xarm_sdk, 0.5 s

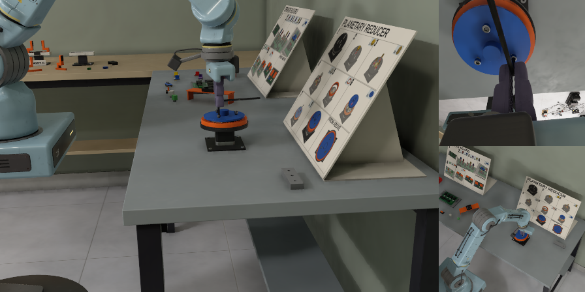R 560 -142 107, 1 0 -100, 10 -99 0, 3. Camera 469 -1267 349, 8 95 -29, 100 -9 -2
arm.set_servo_cartesian([560.4, -142.1, 106.7, -179.9, -0.8, 5.8])
arm.set_gripper_position(41)

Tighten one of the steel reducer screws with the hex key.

arm.set_servo_cartesian([560.9, -144.9, 105.6, -179.6, -0.4, -58.8])
arm.set_gripper_position(0)
